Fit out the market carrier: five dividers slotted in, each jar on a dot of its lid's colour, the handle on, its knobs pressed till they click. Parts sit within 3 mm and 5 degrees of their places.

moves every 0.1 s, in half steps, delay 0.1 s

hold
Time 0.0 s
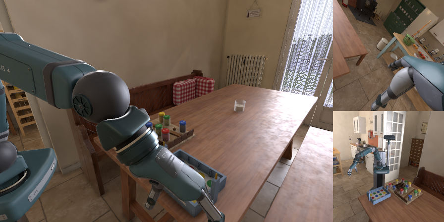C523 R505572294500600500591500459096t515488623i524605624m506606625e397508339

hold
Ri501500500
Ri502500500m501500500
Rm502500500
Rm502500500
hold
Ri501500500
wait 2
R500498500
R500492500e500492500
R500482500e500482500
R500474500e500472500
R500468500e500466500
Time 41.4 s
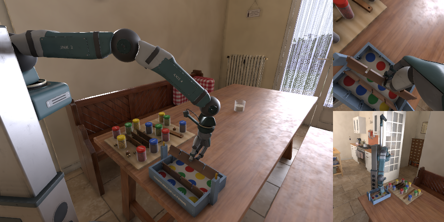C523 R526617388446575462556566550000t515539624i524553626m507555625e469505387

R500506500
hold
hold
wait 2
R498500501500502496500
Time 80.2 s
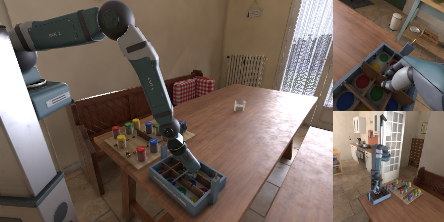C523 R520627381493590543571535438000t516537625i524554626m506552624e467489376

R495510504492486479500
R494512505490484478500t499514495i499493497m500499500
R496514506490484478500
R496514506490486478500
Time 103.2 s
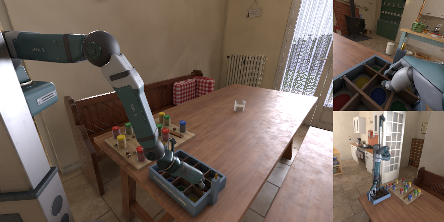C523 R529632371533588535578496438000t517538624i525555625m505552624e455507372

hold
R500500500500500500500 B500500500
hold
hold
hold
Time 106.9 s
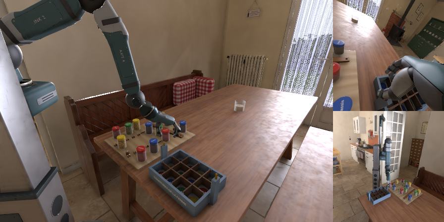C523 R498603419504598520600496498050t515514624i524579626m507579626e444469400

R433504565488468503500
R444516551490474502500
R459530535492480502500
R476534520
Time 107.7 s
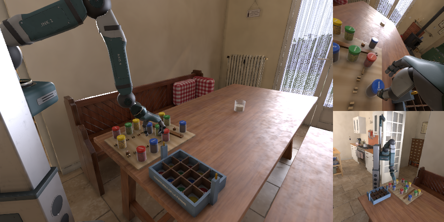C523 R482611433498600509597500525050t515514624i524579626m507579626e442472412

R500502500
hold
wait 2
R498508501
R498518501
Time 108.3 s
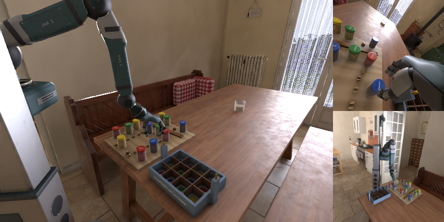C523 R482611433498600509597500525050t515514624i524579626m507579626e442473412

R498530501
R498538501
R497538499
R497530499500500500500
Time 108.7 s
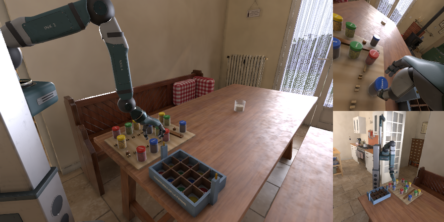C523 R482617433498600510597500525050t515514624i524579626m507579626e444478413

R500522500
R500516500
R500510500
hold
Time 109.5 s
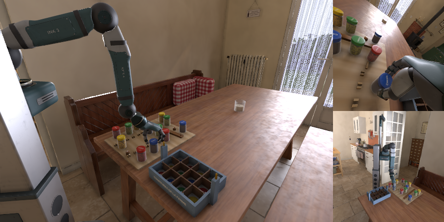C523 R482623433498600510597500525045t515516624i524577626m507577626e446483413

Rt499500500i500496500m500499500
Rt500505499i500496499m500497499
Rt500510498i500494498m500495498
Rt501515497i499493498m500494498
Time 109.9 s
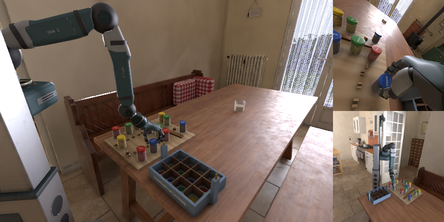C523 R482623433498600510597500525041t515518624i524573626m507574626e446483413

hold
Ri499493499m500494499
hold
hold
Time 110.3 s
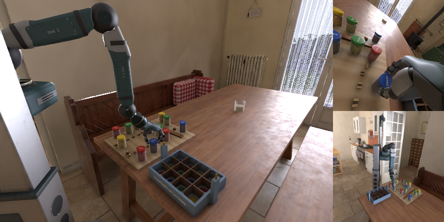C523 R482623433498600510597500525039t515519624i524573625m507574625e446483413

R500486500
R500470500
R500448500
R499426498
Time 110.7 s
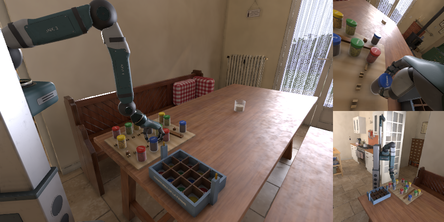C523 R482619433498600510597500525039t515519624i524573625m507574626e445481413

R503404496
R506394490500502500500
R519398469500508500500
R531412448501514502500
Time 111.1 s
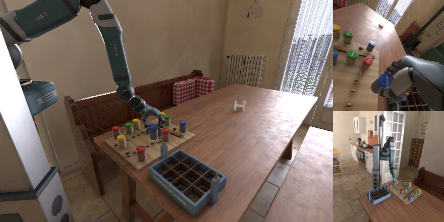C523 R483599431498600510597499524039t515519624i524573625m507574626e438464409

R544440424501520502500
R549466406500524500500
R550488395500526500500
R545498390498526501500t502513498m499493498
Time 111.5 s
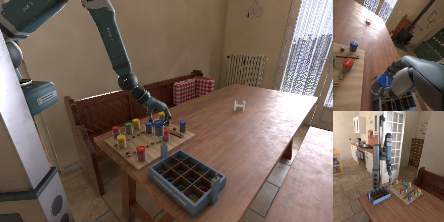C523 R492588415499599510600500509039t515519624i524573625m507574626e434453399

R539502386498524501500
R532504385499524498500
R526512386499524498500
R522522392500524500500
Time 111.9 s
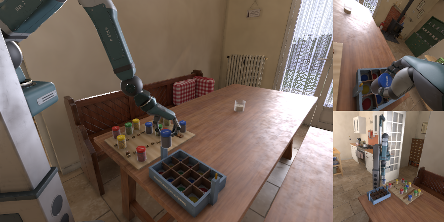C523 R499589393501600510600500491039t516519624i524573625m506574625e437455387

R514544418500518500500
R507560450499510498500
R502554477
R500538491
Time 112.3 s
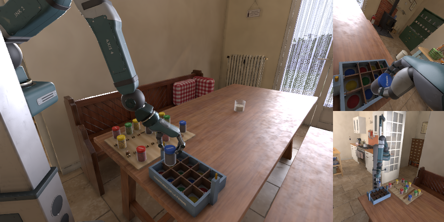C523 R502599379502599510598500480039t516519624i524573625m506574625e442462378

R500520496
R499510498500500500500
R500504500
hold
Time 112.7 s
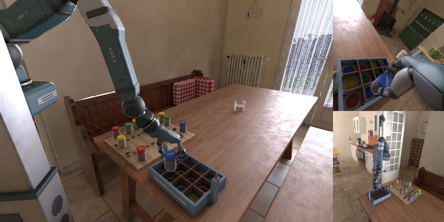C523 R502603378502600510598500480039t516519624i524573625m506574625e445467377

hold
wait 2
R500510500
R498524501
R498540501
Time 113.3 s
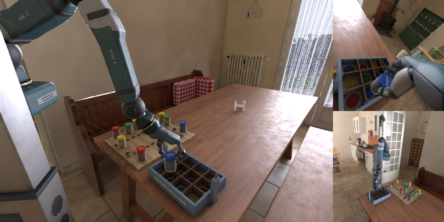C523 R502605378502600510598500480039t516519624i524573625m506574625e445468377

R500552500
R499560498
R499560498
R500546500
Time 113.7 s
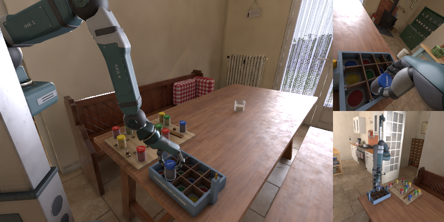C523 R502616378502600509598500480039t516519624i524573625m506574625e450477377

R498532501
R498518501
R500508500
R500504500
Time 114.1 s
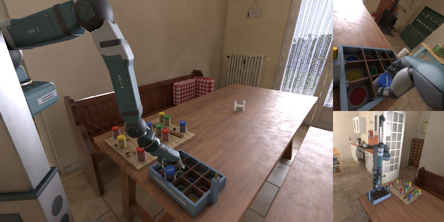C523 R502622378502600510598500480039t516519624i524573625m506574625e452484377

Rt500510499i499494499m501495499
Rt500503500i500498500m500498500
R499502498t500499500i500501500m500501500
Rt500497500i500503500m499503500
Rt500495500i500505500m500505500
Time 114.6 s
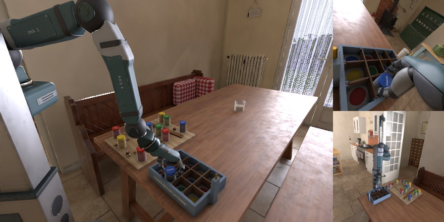C523 R502622378502600509598500480041t516518624i524574626m506574626e452485377

R500502500t499495500i500506500m500506500
Rt499497500i500504500m500504500
Rt499499500
Rt500501500
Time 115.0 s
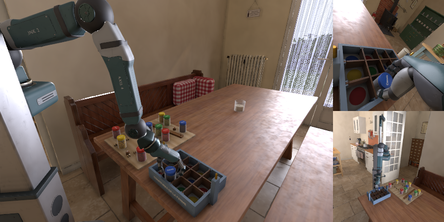C523 R502623378502600509598500480052t515513624i524580626m506580626e452485377

Rm501500500
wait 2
R500486500
R498472501
R499448503
R497432512498496501500
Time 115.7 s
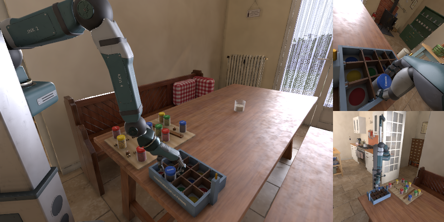C523 R502620378502600509598500480051t515514624i524580626m507580626e452482377

R493428541496486500500
R483438572494476501500
R477462597493470499500
R470486609493464499500
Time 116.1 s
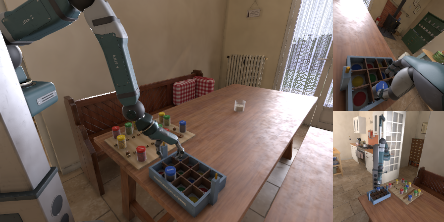C523 R500606386502600507599499489051t515514624i524580626m507580626e446470382

R463500613490462498500
R457502611490462498500
R452502609492462497500
R447504607492462497500
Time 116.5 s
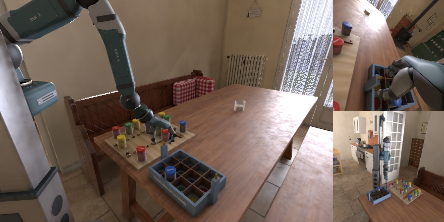C523 R493605407502600501599498516051t515514624i524580626m507580626e444467395

R440504603492462497500
R438504598492462497500
R433502593494462496500
R430502591493462494500
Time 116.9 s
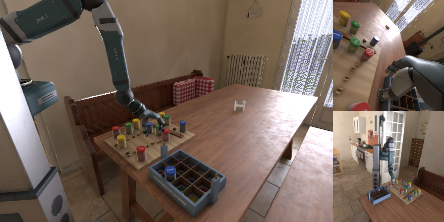C523 R481605427505600495591497542051t515514624i524580626m507580626e440467409

R426504586493462494500
R424504582493462494500
R419504576493462494500
R416502571493462494500
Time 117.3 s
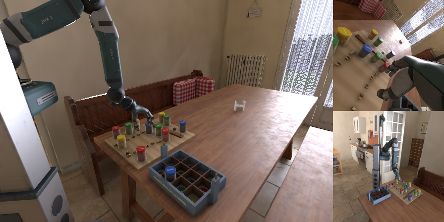C523 R467606444511599492575497566051t515514624i524580626m507580626e434467422

R414504565493462494500
R414504561495462494500
R411504555495462494500
R409504552495462494500
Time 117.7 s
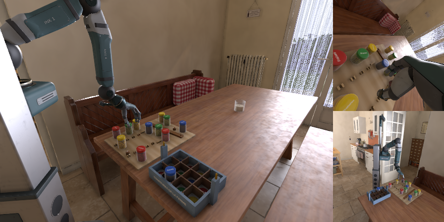C523 R450607458518598491554498584051t515514624i524580626m507580626e425467434

R407504546495462494500
R408504539495462494500
R418504532497466493500
R430506524497472495500
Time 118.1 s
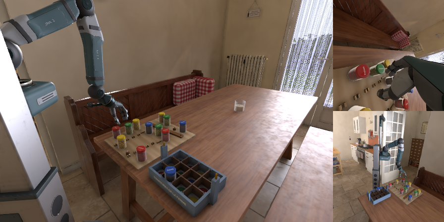C523 R432607467526596493529499596051t515514624i524580626m507580626e415468443

R454514515498482496500
R475520507499490498500
R491518504
R497510504
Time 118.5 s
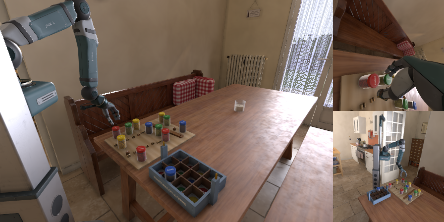C523 R422610470530595495514500599051t515514624i524580626m507580626e409471449

R498506501
hold
hold
hold
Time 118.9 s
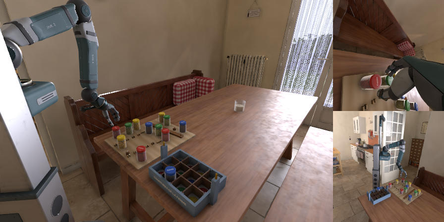C523 R422612470530595496514500599051t515514624i524580626m507580626e409472450

hold
R500508500
R499516503
R499528503
R499536503
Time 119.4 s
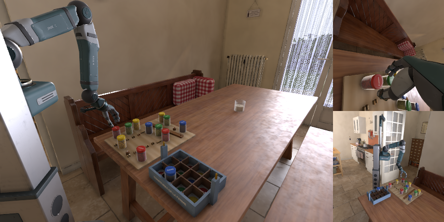C523 R421614471530595496514500599051t515514624i524580626m507580626e409474451

R501538502
R500532500
R500522500
R498514501
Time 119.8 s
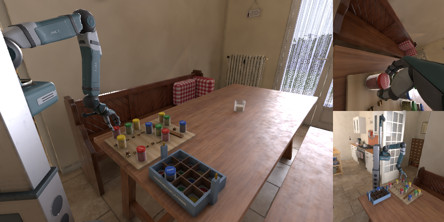C523 R421621471530595496514500599051t515514624i524580626m507580626e411482453

R498508501
hold
R500500500
Rt500505500i500495500m500495500
hold
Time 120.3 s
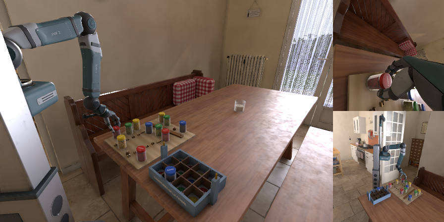C523 R421623471530595496514500599051t515514624i524580626m507580626e411484454

Ri500495500m500495500
Rt500504500i500494500m500499500
Rt499500500i500494500
Rt500502499i500498499m500498499
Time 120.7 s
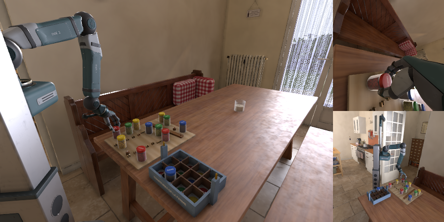C523 R421623471530595496514500599042t515518625i524574626m507576626e411484454

Rt500508499i499497499m499495499
Rt501514498i499496499m499493499
Rt501514498i499495499m500494499
Rt501514498i499493499m500493498
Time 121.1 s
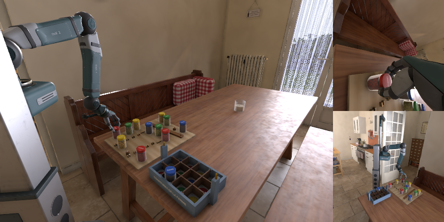C523 R421623471530595496514500599040t515519624i524574625m506574625e411484454

Ri499492499
hold
Ri499493499
R500498500
R500488500
R500472500
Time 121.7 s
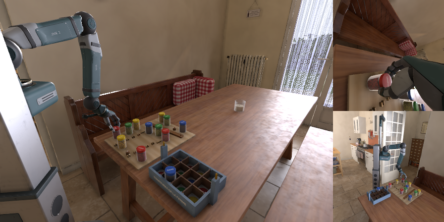C523 R421622471530595496514500599039t515519625i524573626m506574625e411484454

R502448499
R508428498500502500500
R532420498500510500500
R562424495500516500500
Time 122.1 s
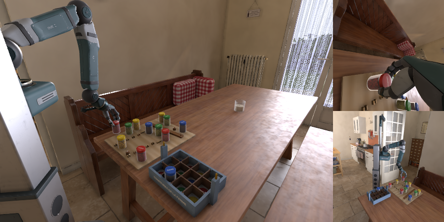C523 R423611471530595496515500599039t515519625i524573626m506574625e410474450

R590450489500522500500
R609478482500526500500
R616494474500528500500
R615498468500526500500
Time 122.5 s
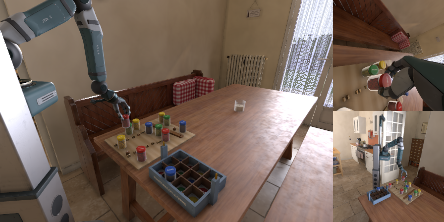C523 R441602468528596491531500595039t515519625i524573626m506574625e415463440

R613498458499526498500
R610496452499526498500
R608496447499526498500
R605496442499524498500
